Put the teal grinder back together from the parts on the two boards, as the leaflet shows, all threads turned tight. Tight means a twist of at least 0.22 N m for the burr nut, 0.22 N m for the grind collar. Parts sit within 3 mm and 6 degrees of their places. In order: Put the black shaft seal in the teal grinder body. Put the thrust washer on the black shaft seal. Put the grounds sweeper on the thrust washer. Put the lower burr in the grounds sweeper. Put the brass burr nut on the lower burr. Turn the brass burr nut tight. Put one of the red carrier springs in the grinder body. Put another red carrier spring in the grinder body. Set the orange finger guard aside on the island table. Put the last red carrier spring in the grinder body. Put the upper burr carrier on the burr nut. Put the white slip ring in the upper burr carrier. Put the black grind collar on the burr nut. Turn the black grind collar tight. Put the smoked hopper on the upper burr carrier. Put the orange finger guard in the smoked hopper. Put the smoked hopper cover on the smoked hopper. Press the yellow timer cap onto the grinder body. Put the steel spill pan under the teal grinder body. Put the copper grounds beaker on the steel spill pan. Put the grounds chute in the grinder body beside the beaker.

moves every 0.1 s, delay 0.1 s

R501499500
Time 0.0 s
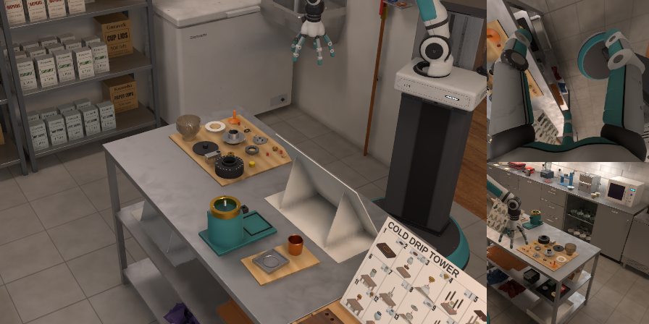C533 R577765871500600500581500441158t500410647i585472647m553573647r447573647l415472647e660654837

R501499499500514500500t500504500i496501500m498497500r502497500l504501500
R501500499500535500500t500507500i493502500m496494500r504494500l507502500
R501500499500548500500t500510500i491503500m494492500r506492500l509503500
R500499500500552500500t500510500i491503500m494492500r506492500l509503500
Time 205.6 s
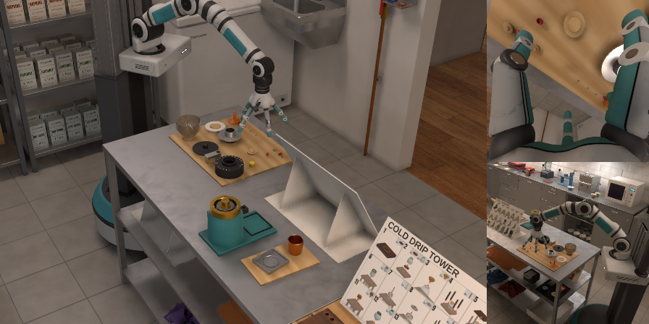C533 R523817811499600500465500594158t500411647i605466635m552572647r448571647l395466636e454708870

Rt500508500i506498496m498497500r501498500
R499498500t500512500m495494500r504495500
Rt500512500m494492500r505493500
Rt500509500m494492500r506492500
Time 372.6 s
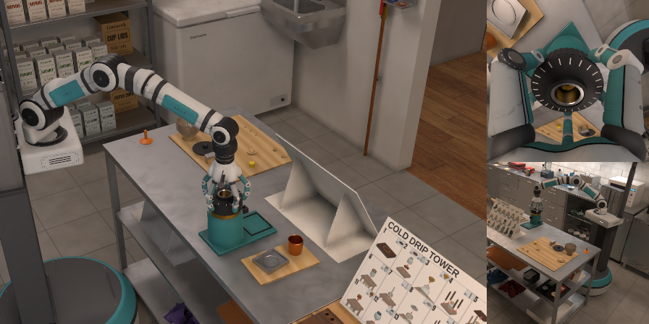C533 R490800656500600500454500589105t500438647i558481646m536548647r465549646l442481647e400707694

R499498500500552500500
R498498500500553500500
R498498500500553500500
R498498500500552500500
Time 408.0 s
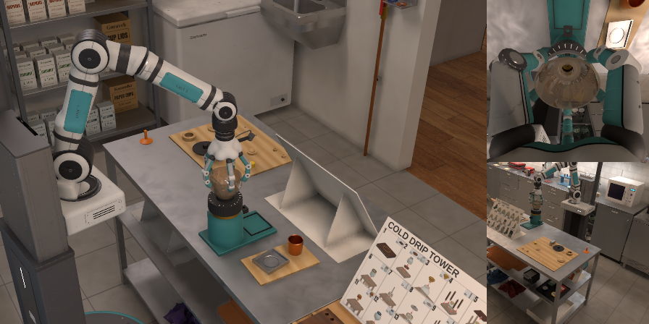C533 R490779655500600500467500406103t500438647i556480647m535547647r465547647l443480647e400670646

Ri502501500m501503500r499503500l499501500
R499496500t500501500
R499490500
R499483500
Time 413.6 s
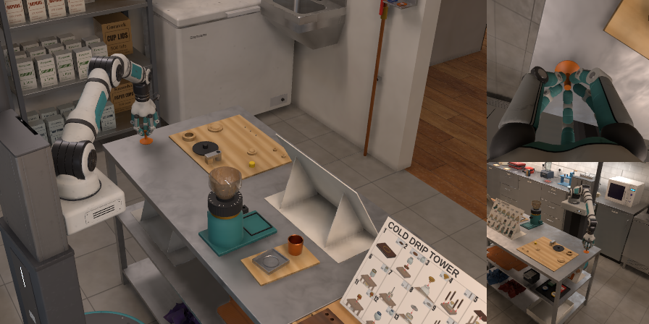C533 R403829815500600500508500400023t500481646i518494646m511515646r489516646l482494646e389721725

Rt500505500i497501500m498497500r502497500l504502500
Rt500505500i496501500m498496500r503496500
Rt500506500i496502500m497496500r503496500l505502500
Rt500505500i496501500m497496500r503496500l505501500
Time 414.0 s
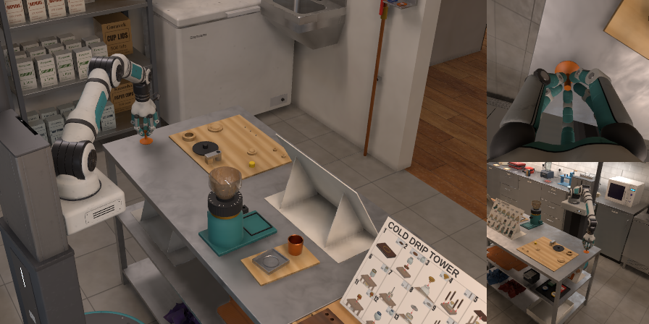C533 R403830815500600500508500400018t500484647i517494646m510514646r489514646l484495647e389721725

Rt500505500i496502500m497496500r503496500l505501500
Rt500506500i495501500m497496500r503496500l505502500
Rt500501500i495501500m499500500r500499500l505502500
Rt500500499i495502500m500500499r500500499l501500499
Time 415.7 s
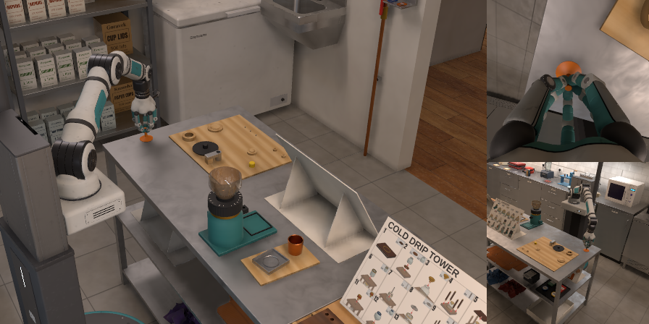C533 R403825814500600500508500400007t500490648i511497647m507510647r493510647l489497647e389719723

R518467466r510488491
R523465456m490487491r510487491
R526466449t500513492i486504491m490486490r510487490l516504490
R528468447t500514492i485504491m489486490r511486490
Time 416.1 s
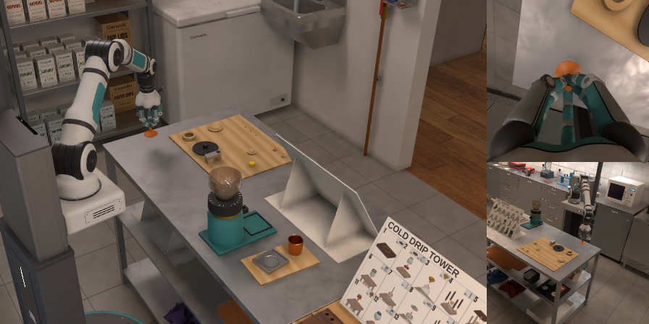C533 R412811799500600501508501400007t500490647i511497647m508510647r493510647l490497647e391702713

R528469446
R529471445
R529472444
R529473444
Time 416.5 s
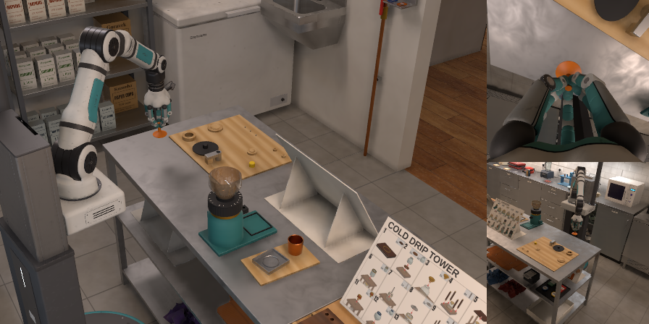C533 R425798776500600501508501400007t500490647i511497647m507510647r493510647l490497647e394685695

R530473444
R530474444
R530474444
R530475444
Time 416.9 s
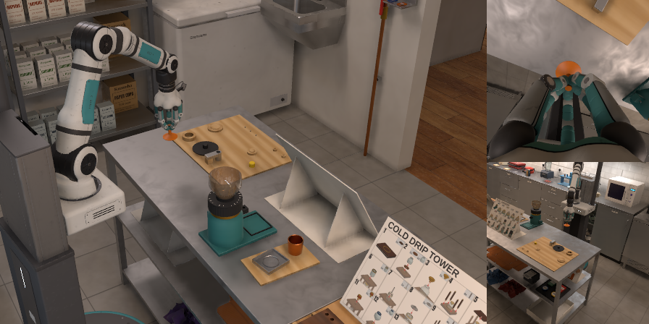C533 R437787752500600501508501400007t500490647i511497647m507510647r493510647l490497647e394675676

R531476443i486503492m489485489r511486489
R531476443
R531477443
R530478443
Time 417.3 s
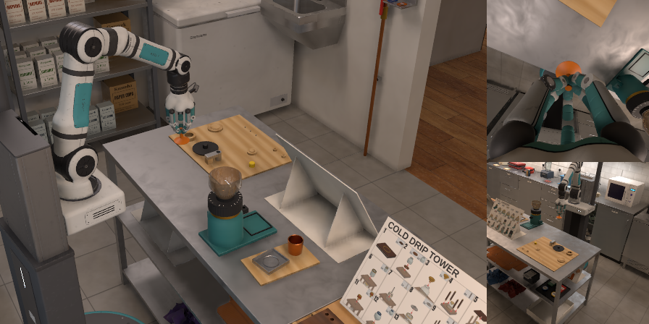C533 R451777728500600501508501400007t500490647i511497647m507510647r493510647l490497647e390669660

R531478443
R531478442
R532479442
R532480442
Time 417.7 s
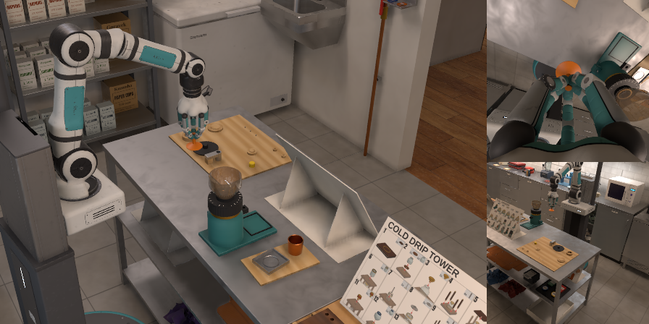C533 R464767703500600501508501400007t500490647i511497647m507510647r493510647l490497647e386667651

R532481441
R532483441
R532485442
R530488445t501514491i487503492l516503490
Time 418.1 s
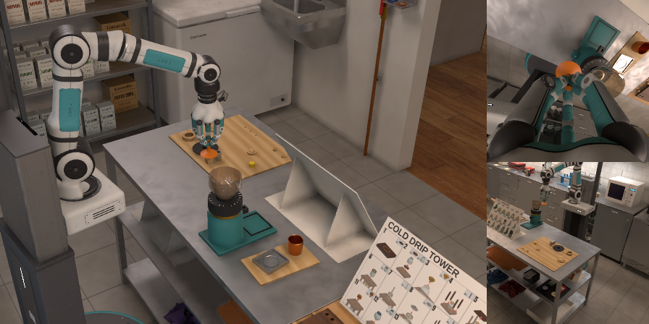C533 R478760678500600501508501400007t500490647i511497647m507510647r493510647l490497647e385667647

R527492450
R522499459
R517505470
R510509482
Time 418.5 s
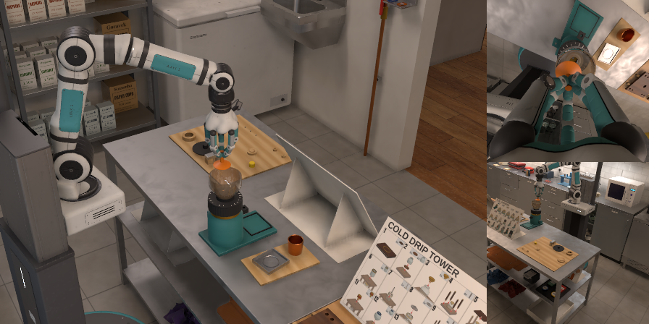C533 R488758659500600501508501400007t500490647i511497647m507510647r493510647l490497647e391668646

R504510492
R500508498
hold
hold
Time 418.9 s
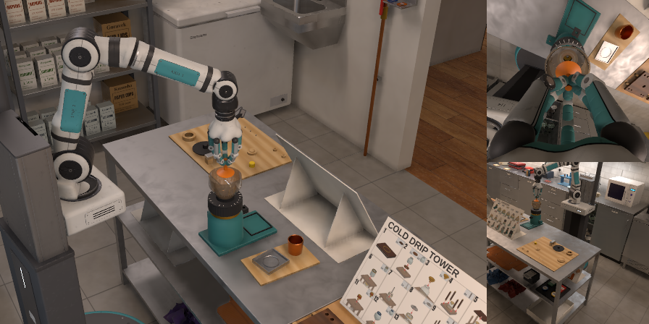C533 R490762655500600500508500400007t500490647i511497647m507510647r493510647l490497647e394668645

hold
hold
hold
R499500500t501515491i488503493r512487489
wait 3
R499507500
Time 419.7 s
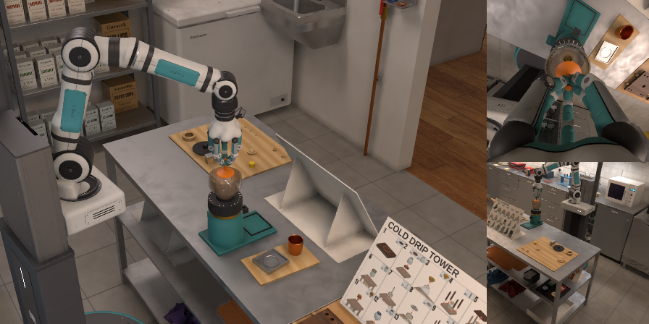C533 R490762656500600500508500400007t500490647i511497647m507510647r493510647l490497647e394668645

R498514501
R498519501
R499521500
R499522500
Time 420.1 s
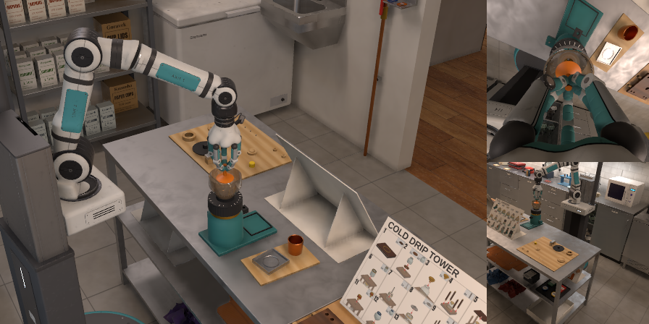C533 R490769656500600500508500400007t500490647i511497647m507510647r493510647l490497647e395669646

R500521500
R499519499t501515491i488502493m489484488l516503491
R499516499
R499511499
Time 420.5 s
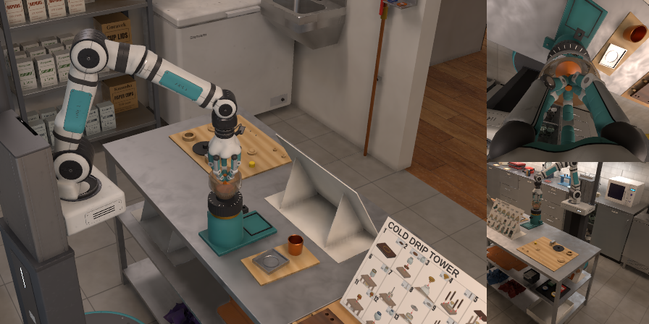C533 R490778656500600500508500400007t500490647i511496647m508510647r493510647l490497647e399670646

R499507500t501512493i491502495m491488491r508490492l512502493
Rt500504498i497501499m497496498r503496498l504501498
Rt500499500i501500500m500501500r500501500l499500500
R500500499
Rt500500499m500500499r500501499
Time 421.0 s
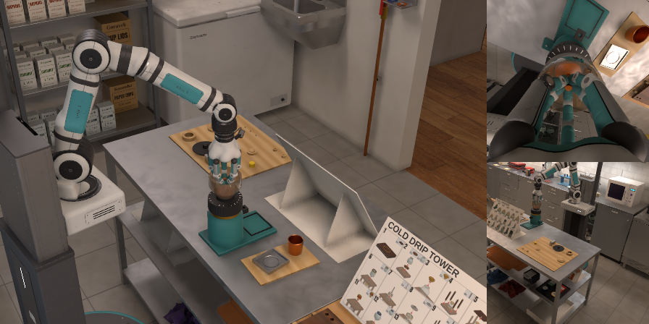C533 R490781656500600500508500400010t500488648i512496648m508511648r492511647l488496648e400670646

Rt500500499i501500499m501501499l500500499
Rt500497499i503499499m502502499r498502499l498499499
Rt500493500i506498500m504506500r496505500l494498500
Rt500494500i504498500m503505500l495498500
Rm501502500r498502500
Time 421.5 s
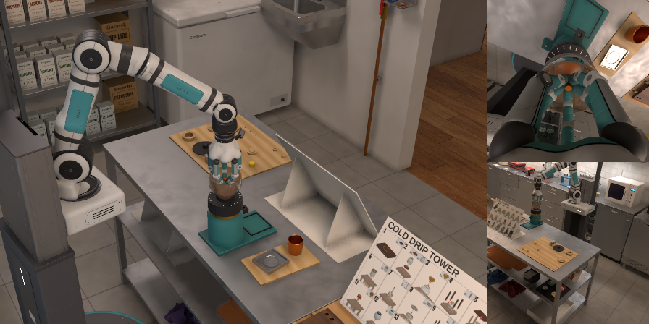C533 R490781656500600500508500400015t500485647i515495646m510513646r491513646l486496647e401670646

hold
Rm499499500r501499500
Rt500501500
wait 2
R499493500
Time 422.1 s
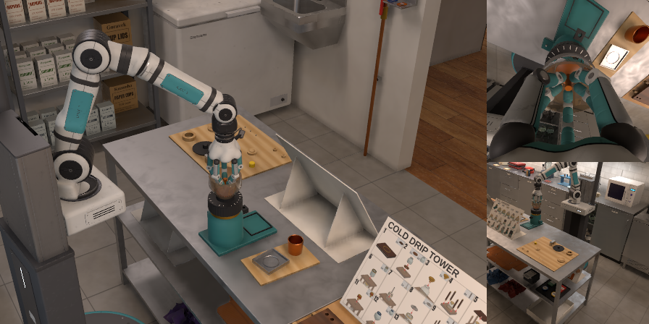C533 R490781656500600500508500400020t500482647i517494647m511515646r490515647l483494647e401670646

R499486500
R499480499
R499476500t500498500i501500500m500501500r499501500l499500500
R498474508t500495500i504499500m502504500r497504500l496499500
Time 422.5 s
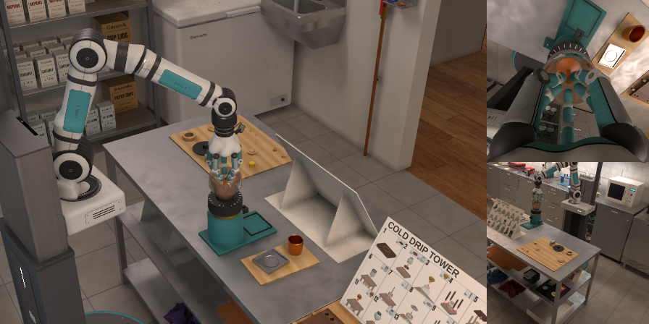C533 R490775656500600500508500400020t500482647i517494647m511515646r490515647l483494647e398669646

R496477519t500492500i508498500m505506500r495506500l493498500
R494487535t500490500i510497500m506508500r494508500l490497500
R492497549t500491500i509497500m506507500r494507500l491497500
R490505558r496505500
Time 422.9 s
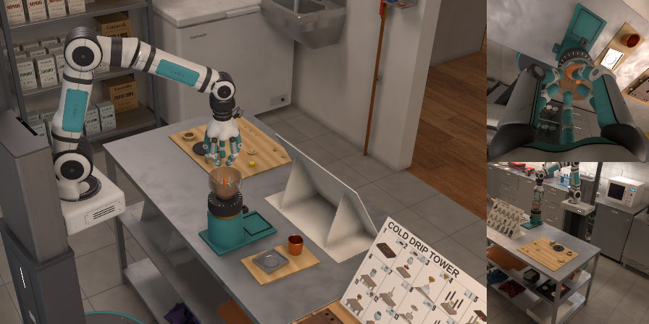C533 R488767668500600500508500400037t500473647i525492646m515521646r485521646l475492647e395668647

R489511562
R489516563
R489518562
R490520561
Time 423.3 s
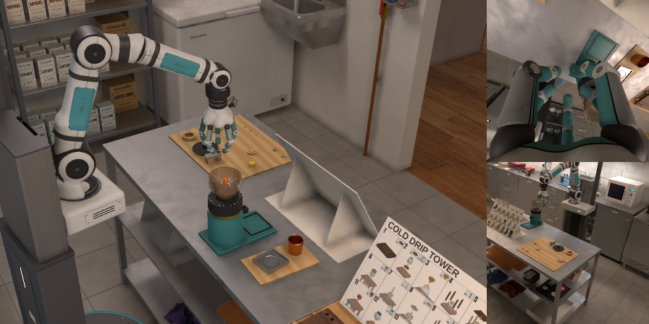C533 R483772695500600499508499400046t500469647i529490646m518525646r482525646l471491647e398670653

R490521561
R490522561
R490524560
R489525560
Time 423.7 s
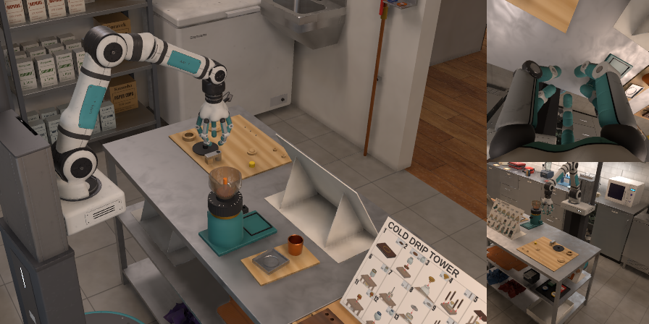C533 R479782722500600499508499400046t500469647i529490646m518525646r482525646l471491647e405674665

R490525559
R490526559
R490527559
R491528558
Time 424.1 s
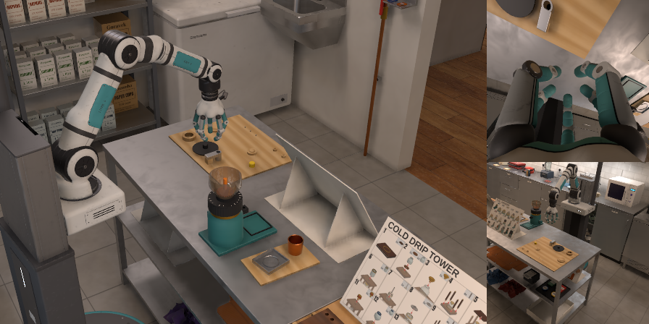C533 R474794749500600499508499400046t500469647i529490646m518525646r482525646l471491647e412683681

R491529557
R491530557
R491530556
R492530551
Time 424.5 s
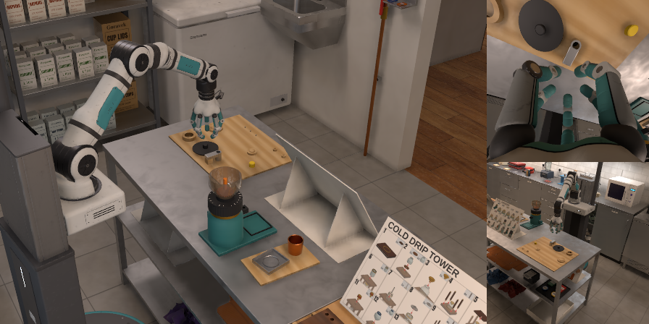C533 R469807775500600499508499400046t500469647i529490646m518525646r482525646l471491647e416697698

R493529545
R495525535
R497521525
R499515514
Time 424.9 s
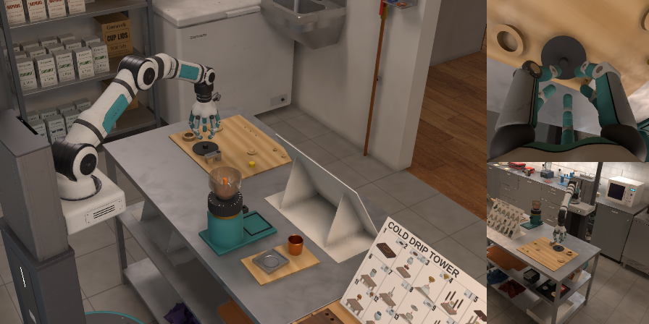C533 R466819793500600499508499400046t500469647i529490646m518525646r482525646l471491647e418716711

R499510506
R500504502
hold
hold
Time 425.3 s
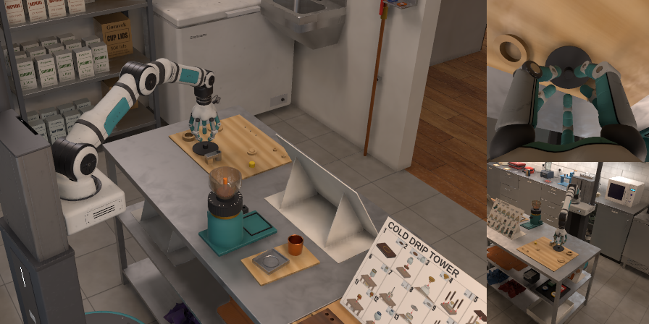C533 R466823797500600500508500400046t500469647i529490646m518525646r482525646l471491647e418722715

R500499498
R500500498t500503500i499500500m499499500r501499500l503501500
R500507497t500506500i496502500m497497500r503496500l505502500
R501515497
R501519497i495502500m497497500r503496500
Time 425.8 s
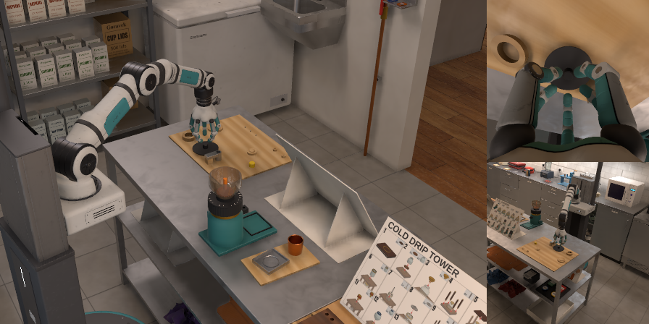C533 R466825796500600500508500400040t500473647i527491647m517523646r483523647l474492647e418722715

R500517498t500505498i495501498m497496498r503496498l507502497
R499513499t500501500i498500500m499498500r501499500l501500500
R500509499
R500503499t500498501l498499501
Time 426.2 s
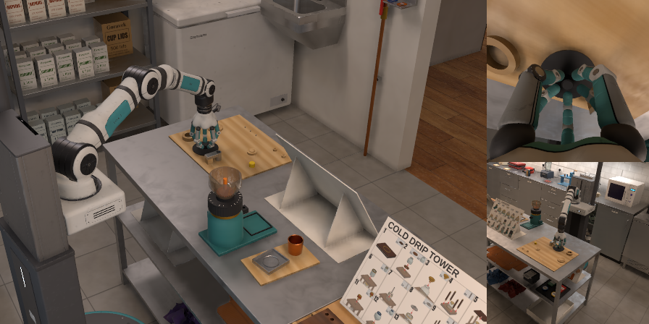C533 R466833796500600500508500400032t500477646i523492646m514520646r486520646l478493646e419726716

Rt500499500
Rt500502500i499501500m499499500r501499500l502501500
Rt500506500i495502500m497496500r503496500l505502500
Rt500509500i492503500m495494500r505493500l509503500
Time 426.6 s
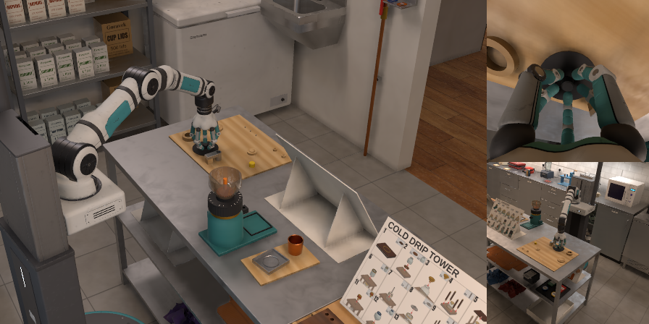C533 R466833796500600500508500400032t500476647i523493647m514520646r486520647l477493647e419727716

Rt500511500i490503500m494492500r506491500l511503500
Rt500506500m494492500l506502500
Rt500500499i494502499m500500499r500500499l501500499
Rt500507495i492503495m495493494r506492494l510503494
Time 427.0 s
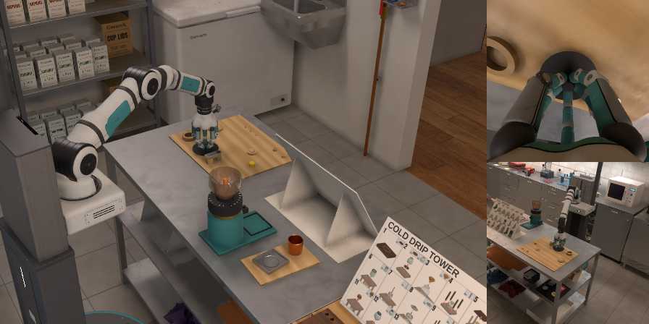C533 R466833796500600500508500400019t500484648i516495648m510515648r489515648l484495648e419727716

Rt500514492i484505489m490486489r511485489l518506488
Rl518506489
Rt500512494
Rl517505490
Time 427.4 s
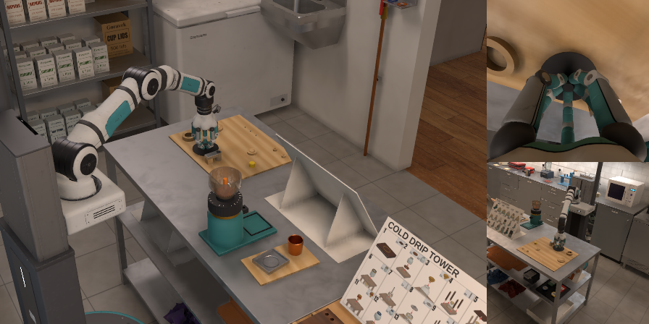C533 R466833796500600500508500400017t500485646i515495646m510514646r490514647l485495647e419727716

hold
Rm490487491
hold
hold
R500498498
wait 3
R500493498
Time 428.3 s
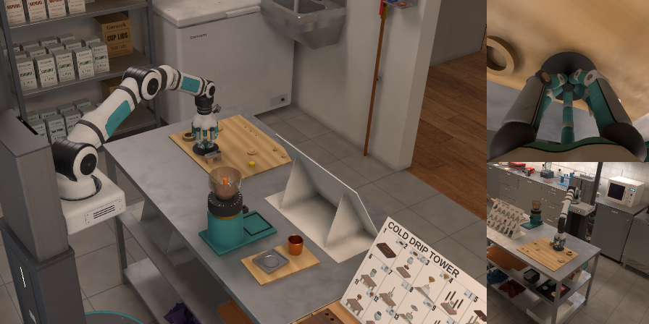C533 R466833796500600500508500400017t500485646i515495646m510514646r490514647l485495647e419727716

R500486498
R500477496
R500470492
R503461482
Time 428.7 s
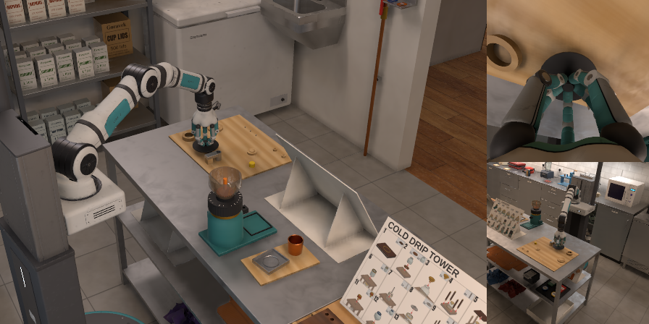C533 R466828795500600500508500400017t500485646i515495646m510514646r490514647l485495647e419723715

R505455470t500512493i484505490m488486490r511484489
R506454458t500514492i482506489m487485489r512482488l520507488
R507456451t500515491i480507487m486483487r513481486l522507486
R509460447t500516491m486482486r514480485l523508485
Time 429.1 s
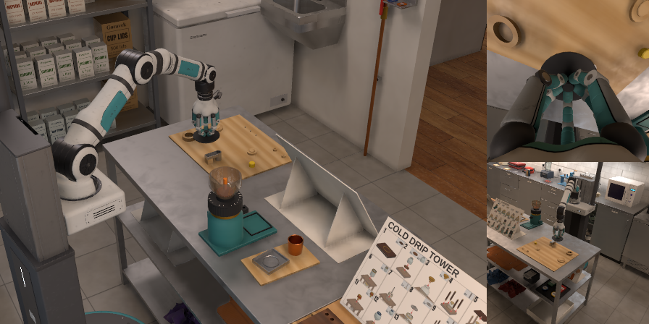C533 R468810784500600500508500400017t500486646i515495646m510514646r490514647l485495647e417706705

R510463444
R509465442
R509467441
R510470440
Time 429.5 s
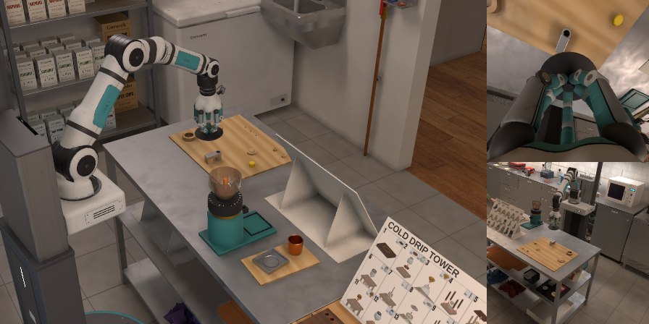C533 R472794760500600501508501400016t500486646i515496646m510514646r490514647l485496647e413688688

R510471440
R510473439
R510474438
R510475438
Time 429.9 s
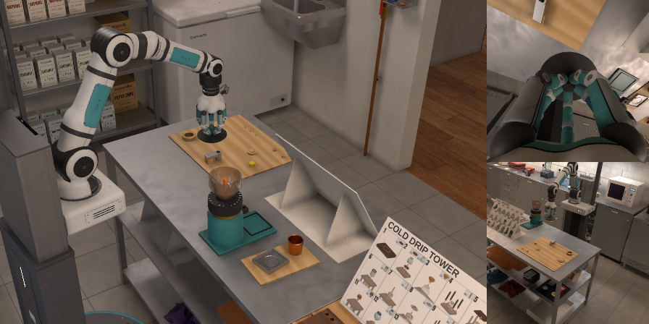C533 R477781734500600501508501400016t500486646i515496646m510514646r490514647l485496647e407677671

R511476437
R511478437
R511480436
R510481436
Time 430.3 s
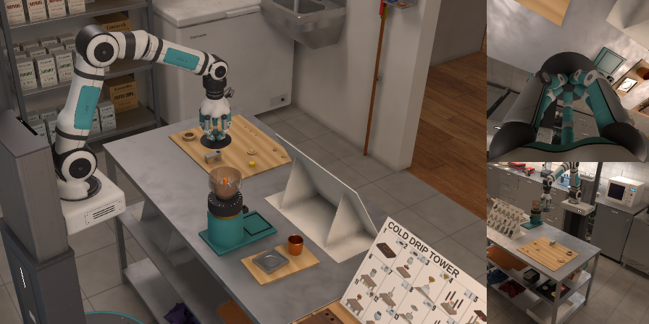C533 R481771707500600501508501400016t500486646i515496646m510514646r490514647l485496647e400671658

R511482436
R511485435
R510488436
R510492442m485483487
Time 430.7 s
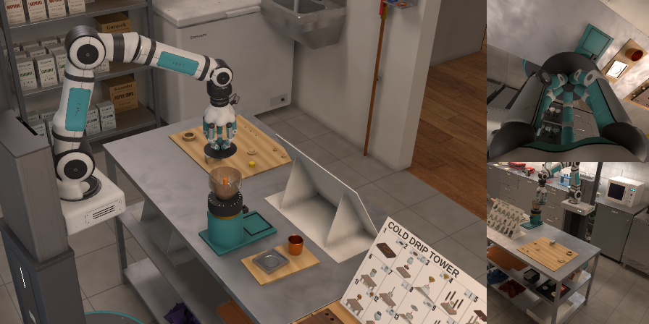C533 R486764680500600501508501400016t500486646i515496646m510514646r490514647l485496647e394669649

R509497449
R507505461
R504511474
R502513487
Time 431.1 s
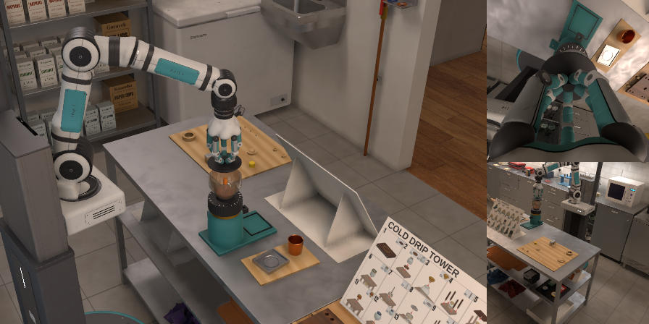C533 R490763658500600501508501400016t500486646i515496646m510514646r490514647l485496647e394668646

R501510495
R499505499
R499501500
hold
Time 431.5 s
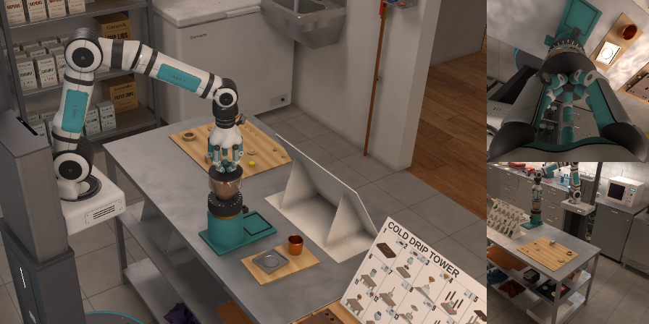C533 R490768655500600500508500400016t500486646i515496646m510514646r490514647l485496647e396669646

hold
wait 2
R499500500
hold
hold
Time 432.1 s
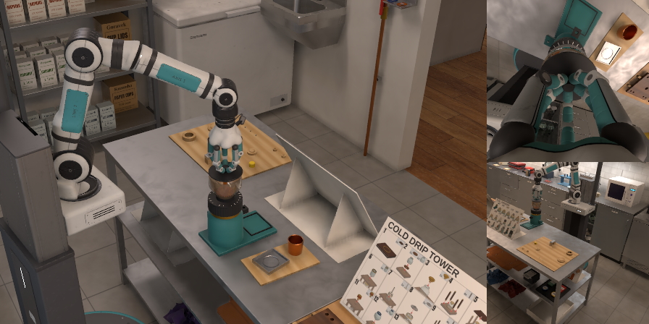C533 R490768655500600500508500400016t500486646i515496646m510514646r490514647l485496647e396669646

hold
R499502501
R498505503
R498506502
R499506500m484483486r515480484l522508485
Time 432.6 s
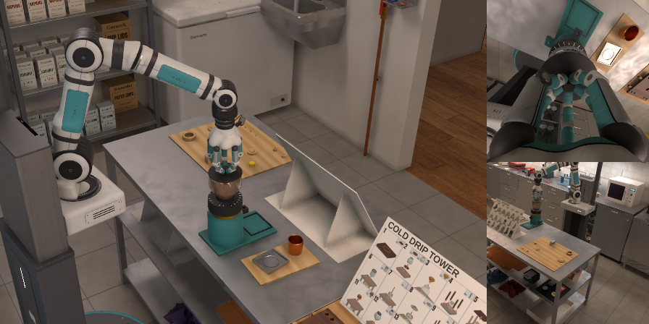C533 R490770656500600500508500400016t500486646i515496646m510514646r490514647l485496647e396669646

R499504500
R499503500
hold
hold
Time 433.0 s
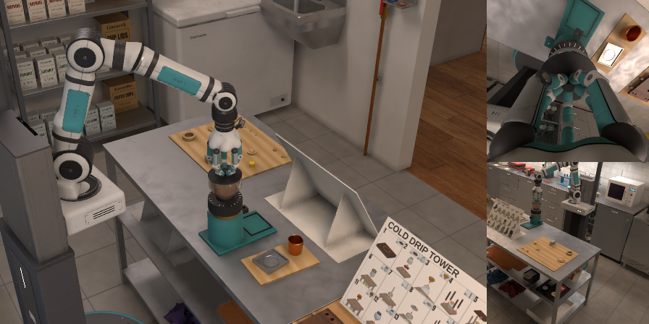C533 R490772656500600500508500400016t500486646i515496646m510514646r490514647l485496647e397669646

hold
Rt500508496i489504494m492491494r508489493l512504494
Rt500499500i499500500m500499500r500499500l501500500
Ri501500500m500501500r500501500l499500500
Rm500501500
Rt500500499i500500499r500500499l500500499
Rt500499499i501500499m500501499r500500499l499500499
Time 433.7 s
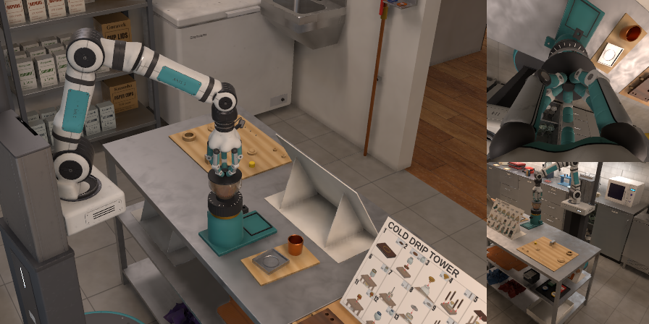C533 R490772656500600500508500400021t500484647i517495647m511516647r489516647l483495647e397669646

Rt500495499i504498499m503504499r497503499l495499499
Rt500494500i505498500r497504499l495498499
Ri503498500r498503500l496498500
Rt500498501m501500501r500501501l499499501
R500496499m499499501r501499501
